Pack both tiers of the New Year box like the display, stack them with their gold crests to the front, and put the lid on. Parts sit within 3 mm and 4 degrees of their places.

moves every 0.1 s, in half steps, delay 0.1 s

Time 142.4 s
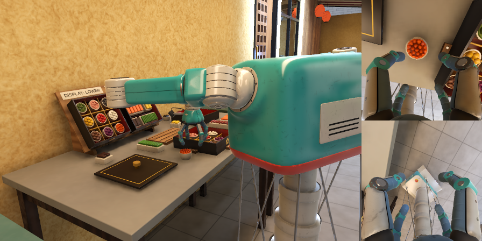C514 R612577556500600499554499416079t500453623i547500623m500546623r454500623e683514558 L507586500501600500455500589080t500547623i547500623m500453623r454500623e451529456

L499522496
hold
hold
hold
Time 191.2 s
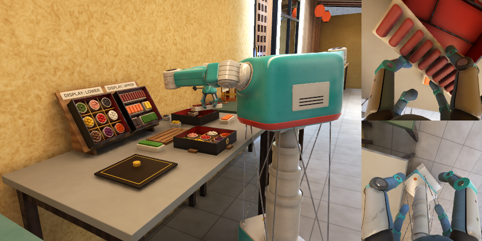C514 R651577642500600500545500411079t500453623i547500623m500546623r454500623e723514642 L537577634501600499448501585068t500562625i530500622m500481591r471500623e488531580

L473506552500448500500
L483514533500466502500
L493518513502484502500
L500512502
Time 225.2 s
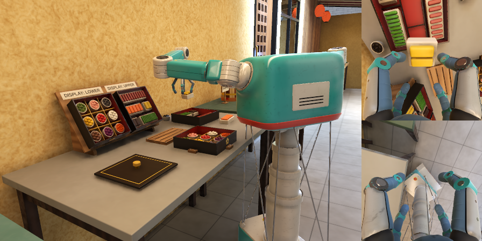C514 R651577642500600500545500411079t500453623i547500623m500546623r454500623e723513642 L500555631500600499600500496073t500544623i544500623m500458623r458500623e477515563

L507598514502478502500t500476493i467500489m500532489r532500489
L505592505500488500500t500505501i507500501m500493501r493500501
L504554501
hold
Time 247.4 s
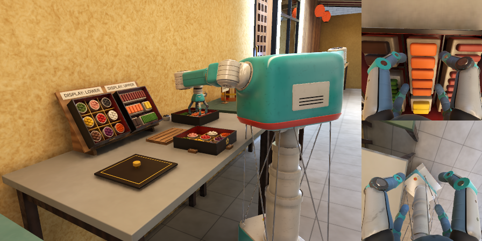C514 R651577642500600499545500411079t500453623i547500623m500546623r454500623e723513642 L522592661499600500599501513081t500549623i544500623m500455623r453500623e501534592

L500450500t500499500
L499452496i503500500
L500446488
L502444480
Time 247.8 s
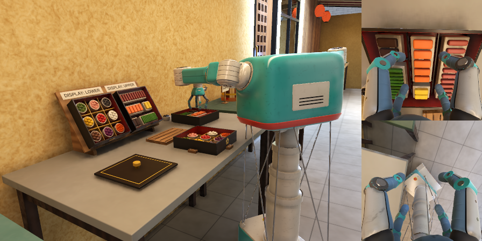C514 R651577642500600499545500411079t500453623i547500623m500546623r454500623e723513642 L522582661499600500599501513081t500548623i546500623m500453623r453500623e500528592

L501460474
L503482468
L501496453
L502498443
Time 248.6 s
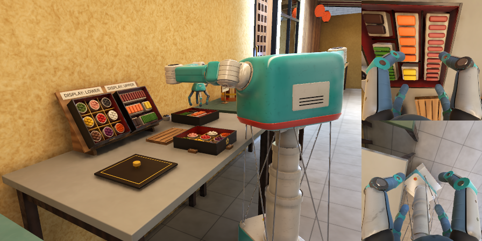C514 R651577642500600499545500411079t500453623i547500623m500546623r454500623e723513643 L523575646499600500599501513081t500548623i547500623m500453623r453500623e489525582

hold
hold
B500500504
B500500511
B501500520
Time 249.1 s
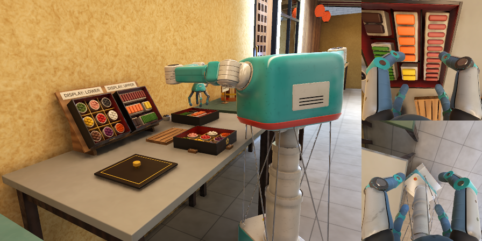C514 R651577642500600499545500411079t500453623i547500623m500546623r454500623e723513643 L523575646499600500599501513081t500548623i547500623m500453623r453500623e489525582

L499496496 B501501528
B501502535
R498498500 B501503541
L500498498 B501504547
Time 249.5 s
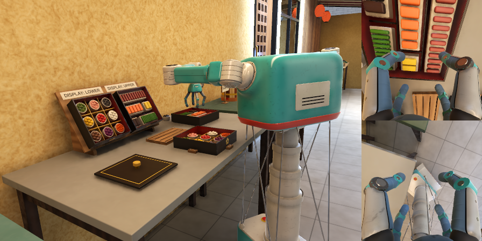C514 R644577645500600500552500415079t500453623i547500623m500546623r454500623e715513651 L516575639499600500598501521081t500548623i547500623m500453623r453500623e487525572

B501506553
L498498500 B502508558
L498498500 B502510561
B501512563
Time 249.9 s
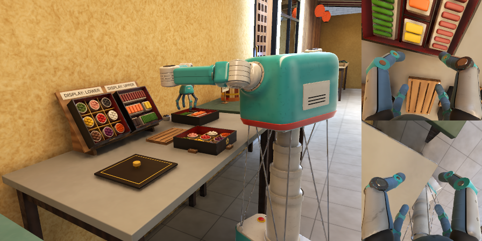C514 R628577650500600500566500424079t500453623i547500623m500546623r454500623e696514668 L502575622499600500593501537081t500548623i547500623m500453623r453500623e485525551

B501514564
B500517567
R498498500 B500520569
L500498498 B499522573
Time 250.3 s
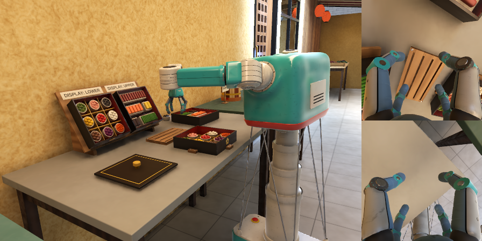C514 R605577652500600500580500441079t500453623i547500623m500546623r454500623e668514686 L488575598499600500583501556081t500548623i547500623m500453623r453500623e487525526

R498498498 B499525572
B499529570
L500498500 B499532570
B500535567
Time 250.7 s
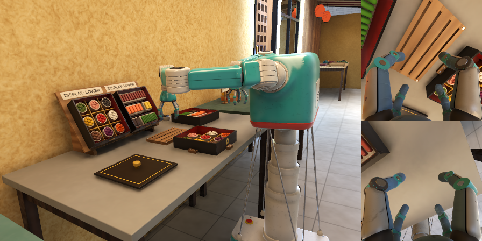C514 R579577649500600500593500463079t500453623i547500623m500546623r454500623e632514697 L480575567499600500566501575081t500548623i547500623m500453623r453500623e497525497

B501538568
B503541565
B504543562
B506545558
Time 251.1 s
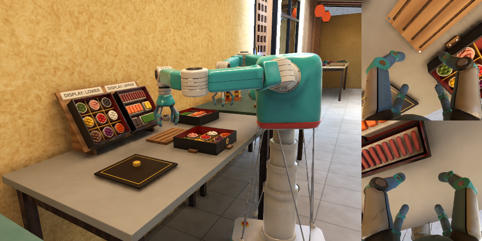C514 R557577641500600500599500484079t500453623i547500623m500546623r454500623e598514700 L479575539500600500548501588081t500548623i547500623m500453623r453500623e512525474

B507548550
B508550538
B508552528
B507553520
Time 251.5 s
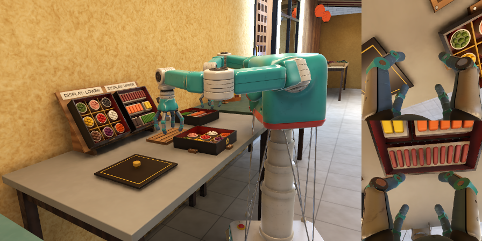C514 R538577629500600500600500506079t500453623i547500623m500546623r454500623e565514695 L484575512500600500528501596081t500548623i547500623m500453623r453500623e529525456

L498498500 B505555514
R502496500 B505556507
B504557506
L502496498 B503558497
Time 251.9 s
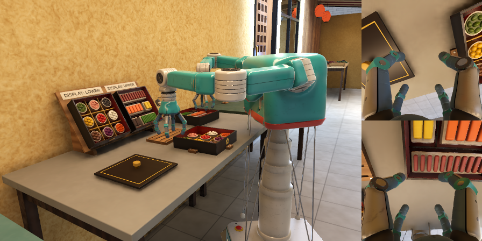C514 R529577622501600500599499516079t500453623i547500623m500546623r454500623e549514690 L486575501500600499518501598081t500548623i547500623m500453623r453500623e537525449

L501498504
R505498503
hold
hold
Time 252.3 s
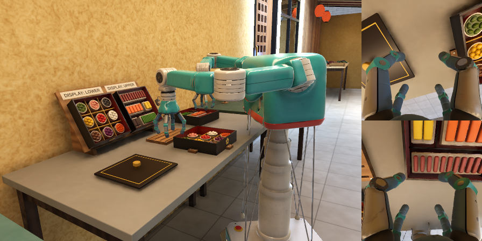C514 R530577623500600500599500514079t500453623i547500623m500546623r454500623e551513691 L485575503500600499520501598081t500548623i547500623m500453623r453500623e535525450

hold
hold
hold
hold
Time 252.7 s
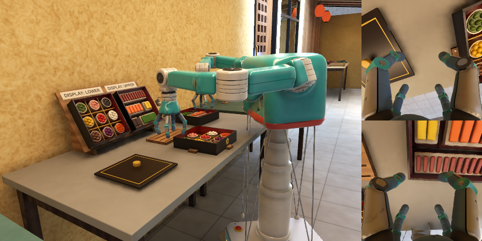C514 R529577622500600500599500516079t500453623i547500623m500546623r454500623e549514690 L486575501500600499518501598081t500548623i547500623m500453623r453500623e537525449

hold
hold
R500484500t500497500i503500500m500504500r496500500 B500500500
R497472504500504500500t500495500i504500500m500505500r495500500
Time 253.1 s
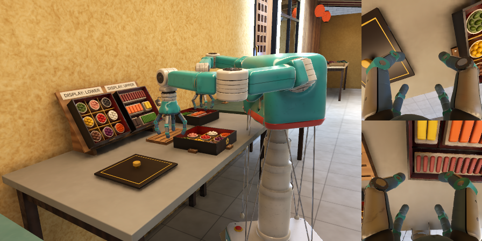C514 R529577622500600500599500516079t500453623i547500623m500546623r454500623e549514690 L485575501500600499518501598081t500548623i547500623m500453623r453500623e536525449

R486470509500514500500t500496500
R476470519500522500500 L505496505
R468482524500524500500 L499498504
R467492522500524500500
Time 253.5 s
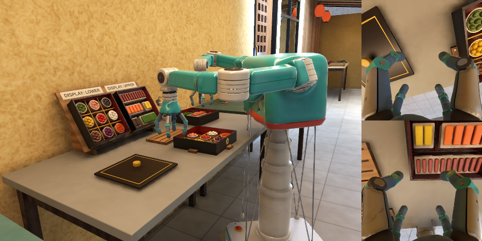C514 R525571624501600500600499506088t500449623i550500623m500551623r449500623e551511691 L486575501500600499518501598081t500548623i547500623m500453623r453500623e537525449

R456496528500534502500 L502496498
R437496536500546502500 L502496498
R423498545500556500500
R416498550500562500500
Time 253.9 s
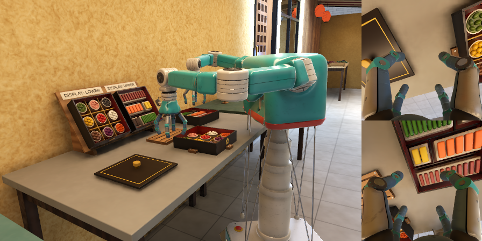C514 R514571631500600500598500480088t500449623i551500623m500551623r449500623e552511692 L486575501500600499518501598081t500548623i547500623m500453623r453500623e536525450

R416498552500562500500
R416496552500562502500
R421496547500558502500e479500483
R430496541500552500500
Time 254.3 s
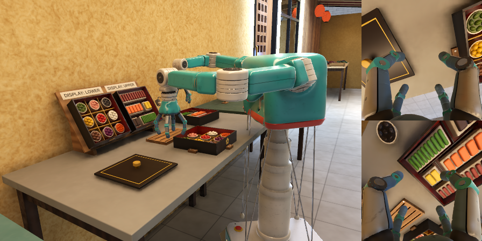C514 R495571642500600499577499437088t500449623i551500623m500551623r449500623e549513690 L485575501500600499518501598081t500548623i547500623m500453623r453500623e536525449

R449496530502540500500
R465498523502528502500
R465500523500528502500
R456508528500534500500
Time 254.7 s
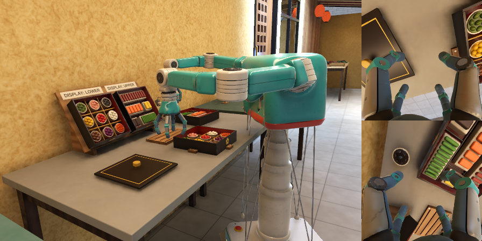C514 R483571650500600500554499416088t500449623i551500623m500551623r449500623e545513686 L485575501500600499518501598081t500548623i547500623m500453623r453500623e536525449

R446534532500538500500
R444558533502540500500
R460570526502530500500
R479572514500518502500
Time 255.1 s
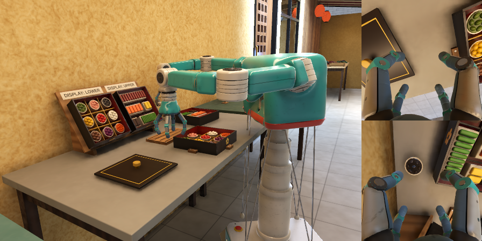C514 R471579657501600500528499404088t500449623i551500623m500551623r449500623e538519681 L485575501500600499518501598081t500548623i547500623m500453623r453500623e536525449

R493556507500508502500
R498532502
R500512500
hold
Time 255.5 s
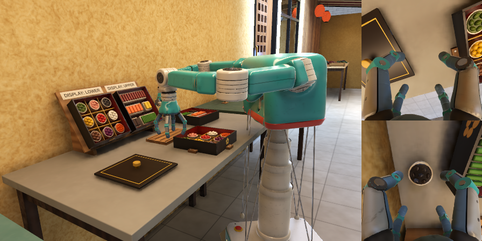C514 R468591659500600499520499402088t500449623i551500623m500551623r449500623e536525679 L485575501500600499518501598081t500548623i547500623m500453623r453500623e536525449

hold
hold
R498510498
R496522497
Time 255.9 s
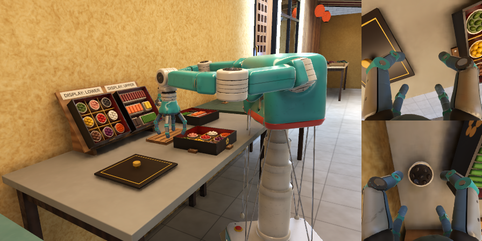C514 R468592659500600500520500402088t500449623i551500623m500551623r449500623e536526679 L485575501500600499518501598081t500548623i547500623m500453623r453500623e536525449

R498528498
R500524500
R502514500
hold
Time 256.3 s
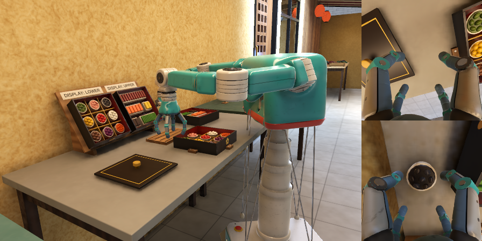C514 R467598658500600499520499402088t500449623i551500623m500551623r449500623e535529677 L485575501500600499518501598081t500548623i547500623m500453623r453500623e536525450

hold
R502496500
Rt500505500i496500500m500496500r504500500
Rt500512500i488500500m500488500r512500500
Rt500510499i487500499m500487499r513500499
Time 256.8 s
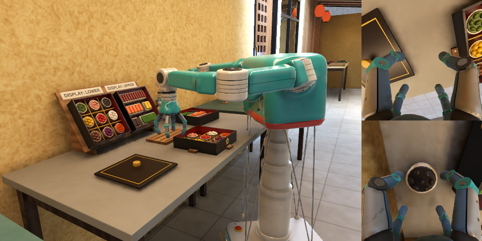C514 R467598658500600500520500402084t500452623i549500623m500549623r450500623e535529677 L485575501500600499518501598081t500548623i547500623m500453623r453500623e536525450

Rt500501500i498500500m500498500r502500500
Rt500501500i498500500m500498500r502500500
Rt500516497i479500495m500480496r520500496
Rt500529492i461500486m500462486r538500486
